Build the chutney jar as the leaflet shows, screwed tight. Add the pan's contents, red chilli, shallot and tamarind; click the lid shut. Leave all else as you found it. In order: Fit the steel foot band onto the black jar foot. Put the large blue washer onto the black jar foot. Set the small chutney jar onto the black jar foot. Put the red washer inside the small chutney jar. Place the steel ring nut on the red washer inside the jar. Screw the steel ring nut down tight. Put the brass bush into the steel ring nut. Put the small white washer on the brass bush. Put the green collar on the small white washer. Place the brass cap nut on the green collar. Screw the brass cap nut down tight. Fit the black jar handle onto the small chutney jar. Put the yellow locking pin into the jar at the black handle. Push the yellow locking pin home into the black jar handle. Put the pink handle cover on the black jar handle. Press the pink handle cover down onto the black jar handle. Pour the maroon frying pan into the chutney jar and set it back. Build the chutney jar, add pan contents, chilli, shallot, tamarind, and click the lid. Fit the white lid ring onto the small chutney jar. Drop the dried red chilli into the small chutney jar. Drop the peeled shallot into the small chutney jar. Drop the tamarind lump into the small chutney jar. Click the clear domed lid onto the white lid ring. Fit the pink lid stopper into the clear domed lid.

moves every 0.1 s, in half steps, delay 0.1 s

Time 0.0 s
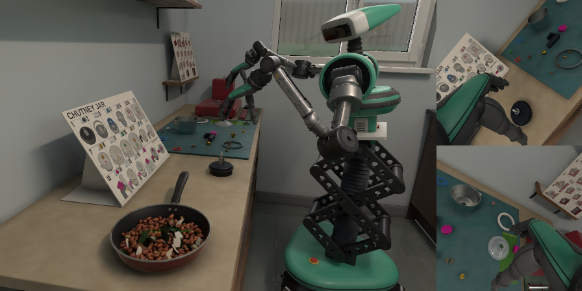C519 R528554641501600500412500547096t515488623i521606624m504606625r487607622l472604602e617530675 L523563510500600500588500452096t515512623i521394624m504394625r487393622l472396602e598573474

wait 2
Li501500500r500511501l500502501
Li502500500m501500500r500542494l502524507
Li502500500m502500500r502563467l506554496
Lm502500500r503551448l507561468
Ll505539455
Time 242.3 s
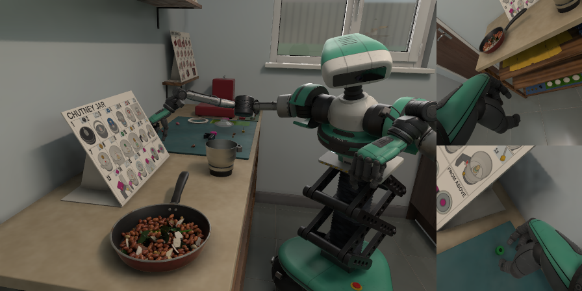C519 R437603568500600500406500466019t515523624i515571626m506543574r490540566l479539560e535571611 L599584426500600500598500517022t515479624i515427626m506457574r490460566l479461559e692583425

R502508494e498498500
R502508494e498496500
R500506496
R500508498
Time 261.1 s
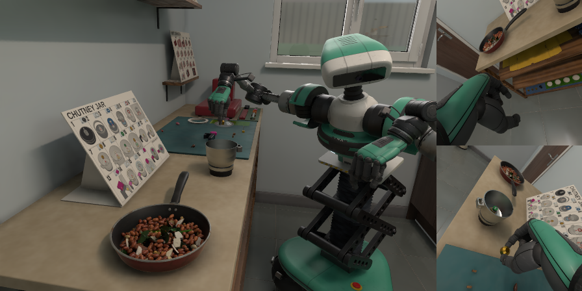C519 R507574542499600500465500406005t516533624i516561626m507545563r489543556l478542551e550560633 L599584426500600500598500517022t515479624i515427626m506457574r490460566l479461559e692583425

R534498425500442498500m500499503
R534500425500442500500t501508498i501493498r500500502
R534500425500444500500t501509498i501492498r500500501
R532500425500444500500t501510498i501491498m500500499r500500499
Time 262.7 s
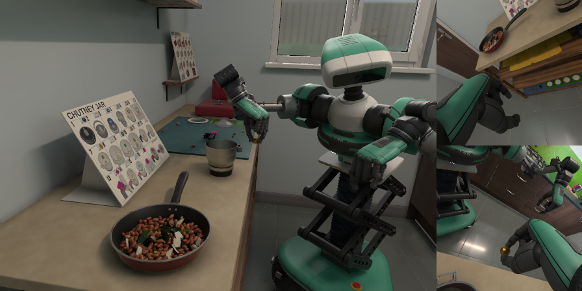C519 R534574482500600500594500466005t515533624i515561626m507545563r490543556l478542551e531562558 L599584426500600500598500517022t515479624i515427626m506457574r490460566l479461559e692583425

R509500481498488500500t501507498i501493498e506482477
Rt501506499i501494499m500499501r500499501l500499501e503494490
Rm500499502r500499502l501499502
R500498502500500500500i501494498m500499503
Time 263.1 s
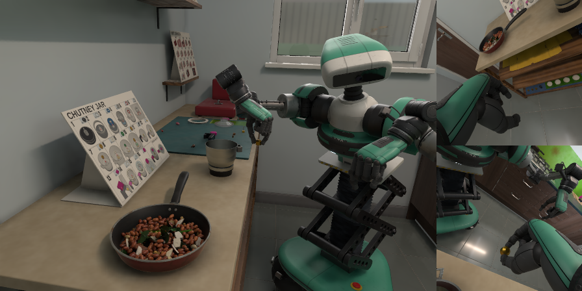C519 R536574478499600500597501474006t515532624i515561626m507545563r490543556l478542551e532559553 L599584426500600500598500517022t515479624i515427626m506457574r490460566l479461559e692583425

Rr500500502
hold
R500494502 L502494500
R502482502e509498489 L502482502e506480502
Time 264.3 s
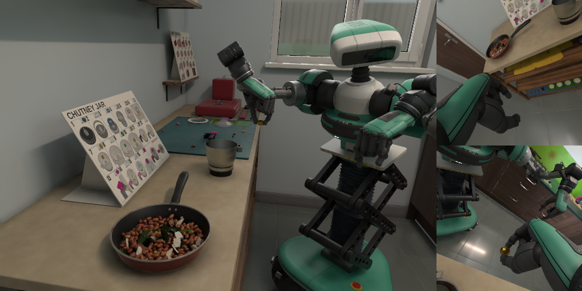C519 R537557479499600500597501474005t515532625i516562626m507544566r490542559l478541554e541545549 L599568426499600500598501517022t515479624i515427626m506457574r490460566l479461559e694565427

R500460500e520446500 L500462500e501458508
R500458500e522442498 L500460500e501456508
R498460500e522440496 L500460500e501454508
R498464498e522440496 L498462500e501456508
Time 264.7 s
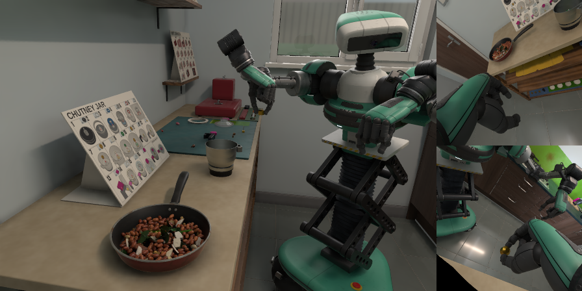C519 R536548479499600499597501475005t515532625i516562626m507544566r490542559l478541554e545534549 L599559426499600500598501517022t515479624i515427626m506457574r490460566l479461559e695556429

R498472498502500500500e520446496 L498472500500500498500e505458508
Re514464497 L498486500e504472506
L498498498
hold
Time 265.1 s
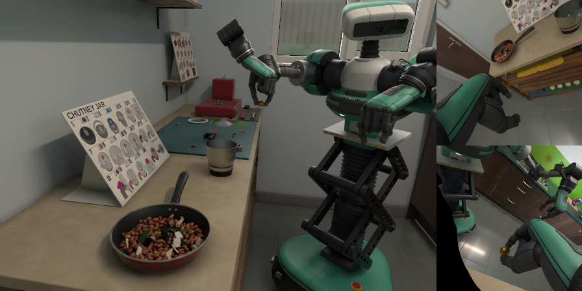C519 R536543479499600500597501475005t515532625i516562626m507544566r490542559l478541554e549523548 L599553426500600500599500517022t515479624i515427626m506457574r490460566l479461559e695548430

hold
hold
hold
B501501497
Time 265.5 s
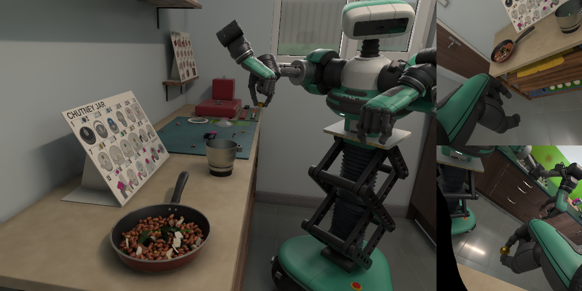C519 R536543478499600500597501475005t515532625i516562626m507544566r490542559l478541554e549523548 L599554426500600500599500517022t515479624i515427626m506457574r490460566l479461559e695548430

R500498500 B505505486
B511511471
L498502496502500500500 B517517455
B522521443
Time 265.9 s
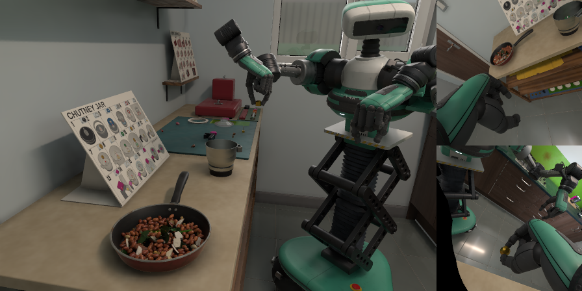C519 R533543481499600500596501470005t516532625i516562626m507544566r490542559l478541554e549523550 L594553426500600500599500513022t515479624i515427626m506457574r490460566l479461559e690548426

R498500496500500498500 B526524435
B528526431
B527525431
B525523436
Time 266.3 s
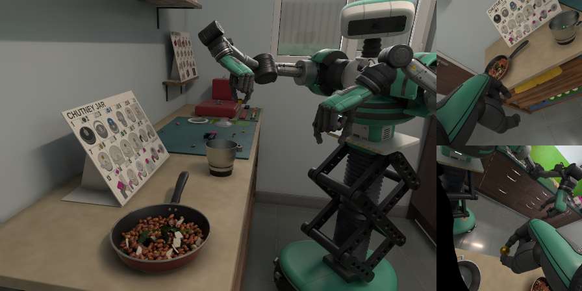C519 R519543490500600500589500454005t516532625i516562626m507544566r490542559l478541554e547523555 L568554425500600501600500495022t515479624i515427626m506457574r490460566l479461559e663548407

B521520445
B516516458
B510510474
hold
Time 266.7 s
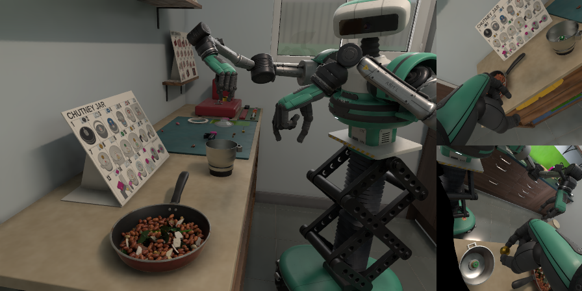C519 R508543500500600500580500440005t516532625i516562626m507544566r490542559l478541554e547523560 L546554428500600501598500479022t515479624i515427626m506457574r490460566l479461559e637548396

hold
hold
hold
hold
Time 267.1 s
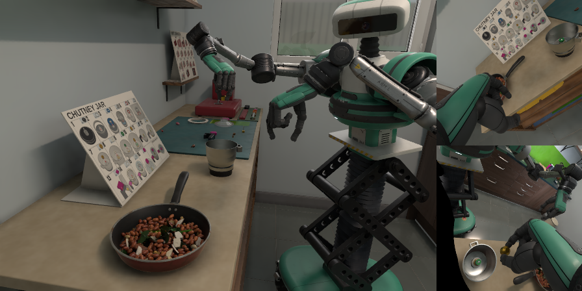C519 R507543502500600500579500438005t516532625i516562626m507544566r490542559l478541554e547523560 L544553429500600501597500477022t515479624i515427626m506457574r490460566l479461559e634548394

hold
hold
hold
R502518500 L501498518494504504500t500504500i500497500
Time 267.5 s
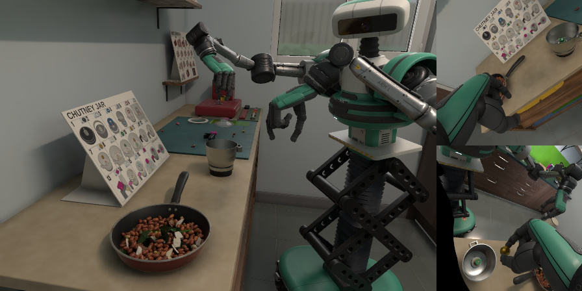C519 R507543502500600500579500438005t516532625i516562626m507544566r490542559l478541554e547523560 L544554429500600501597500477022t515479624i515427626m506457574r490460566l479461559e634548394

R500542500e498518520 L499500538491510511500t500505500i500496500
R500568500e496524530 L497500564483516515500
R500584502e496534530 L497498585478522520500
R500600502t500507498e500548522 L496500605474526526500
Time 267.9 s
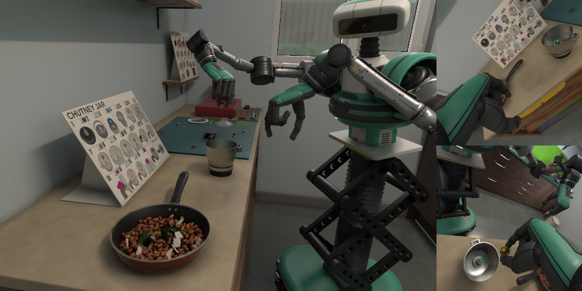C519 R507551501499600500579501438005t516532625i516562626m507544566r490542559l478541554e546526564 L544554436493600494595505470028t515483624i515423626m506457574r490460566l479461559e633549395

R500606500t500508498i501492498l500500499e501552516 L495502617470530531500
R500598500t500507498i501494498r500500499 L496502623468532531500
R500586500t500508498i501492498 L498502623468532531500
R500566500t501507498i501493498 L498500621469532533500
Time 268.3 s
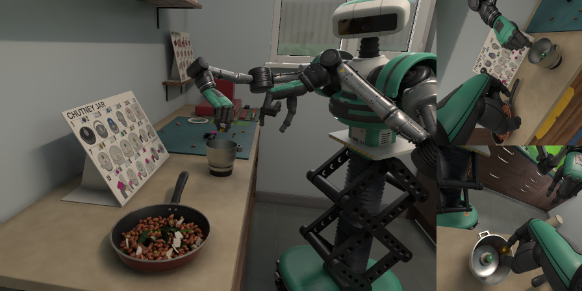C519 R507573502500600500579500438005t515533625i516562626m507544566r490542559l478541553e546536567 L542554459471593477585514449029t515483624i515423626m506457574r490460566l479461559e621554400

R502548500 L498502621469532533500
R500524500r500500501l501500501 L498504621468532531500
R500508500 L498510619468532531500
L497528611469534533500
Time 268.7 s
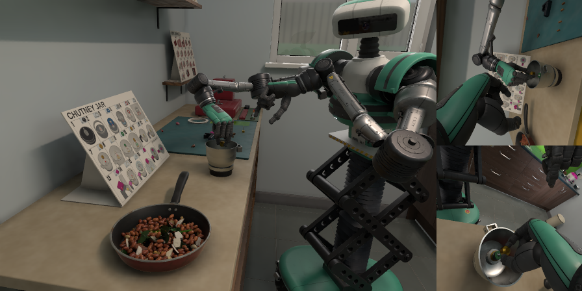C519 R507584502500600500579500438005t515533624i516562626m507544566r490542559l478541553e547541568 L540554484444576466567517428029t515483624i515423626m506457574r490460566l479461559e605559411

L498552596469534533500
L499584564468532531500e514522505
L501610532468532531500e546522476
L501620508470530529500e563522463
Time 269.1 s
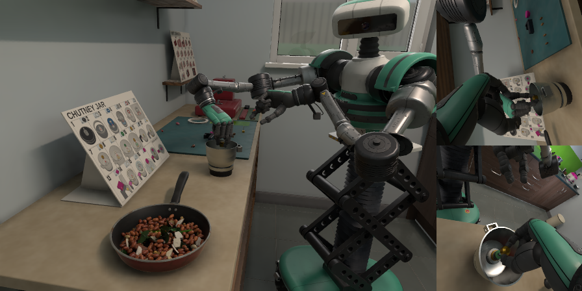C519 R507584502500600500579500438005t515533624i516562626m507544566r490542560l479541554e547541568 L538563504421552467544511411029t515483624i515423626m506457574r490460566l479461559e600564419

L498616500474528526500e558520471
L481582508483518515500
L463546515
L469518513
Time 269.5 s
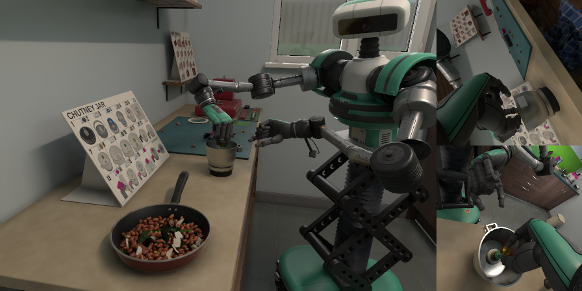C519 R507584501500600500579500438005t515533624i516562626m507544566r490542560l479541554e547542568 L536584506408531475527500404029t515483624i515423626m506457574r490460566l479461559e609568414

hold
hold
L502498498
hold
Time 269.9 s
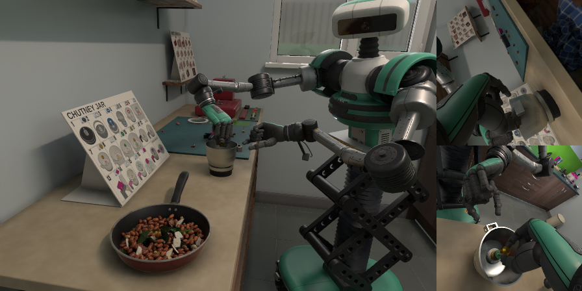C519 R507584502500600500579500438005t515533624i516562626m507544566r490542560l479541554e547542568 L532587508408531475526500404029t515483624i515423626m506457574r490460566l479461559e607569416

hold
L480504498t500498500i500502500
L461508493500502500500t500489498i501511498m500500499r500500499l500500499
L459510491t500497500i500503500m500499500r501500500l500500501
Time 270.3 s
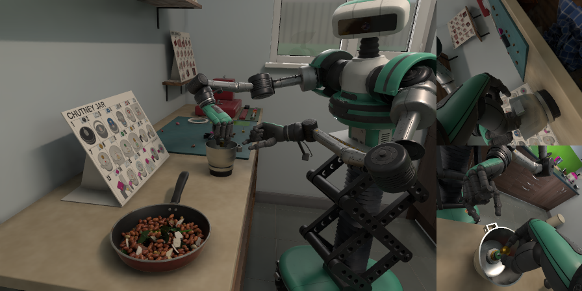C519 R507584502500600500579500438005t515533624i516562626m507544566r490542560l479541554e547542568 L531587508408531475526500403028t515483624i515423626m506457574r490460566l479461559e607569417

L467508493t500491499i500509499m500500499r500500499l501500500
L482504495t501482496i502518495m500500497r500500497l501499498
Lt500502500i500499500m500500501r500500501l501500500
Lt499506501i499494501l500500501
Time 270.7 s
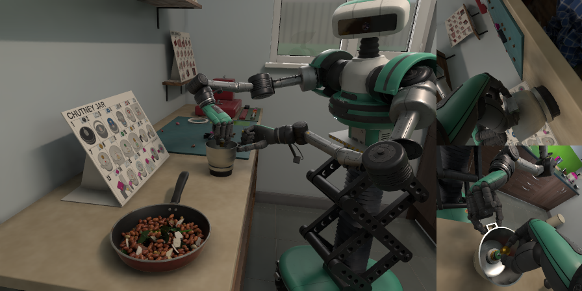C519 R507584501500600500579500438005t515533624i516562626m507544566r490542560l479541554e547542568 L524589507408532476525500403013t516473623i516433625m506457573r490460565l479461559e605568417

Lt499507501i498493501m500500502r500500502
Lt500500501i499501501
Lt500495500i500505500
Lt500494500i500506500
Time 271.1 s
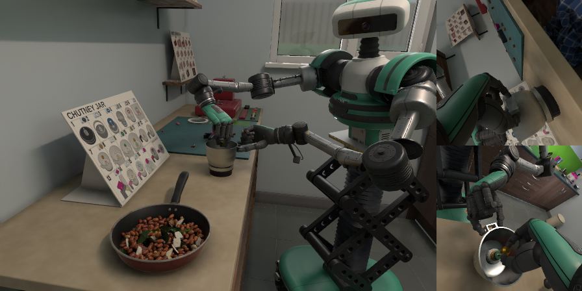C519 R507584502500600500579500438005t515533624i516562626m507544566r490542560l479541554e547542568 L524589507408532476525500403022t515479624i515428626m506456574r490460566l479461560e605568417

Lt500494500i500507500
Lt500496500i500506500
Lt500493498i501509497l500500499
Lt502479493i504522492m500500497r500500497l500500498
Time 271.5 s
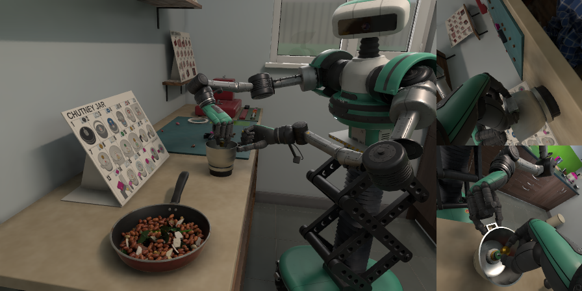C519 R507584502500600500579500438005t515533624i516562626m507544566r490542560l479541554e547542568 L524589507408532476525500403014t515474625i515433626m506457574r490460566l479461560e605568417

Lt503466486i506533484l501500497
Lt504464484i506535483m500500497r500500497
L502500500t504464484i506536483m500500497r500500497l501499497
Lt504464484m500500497r500500497
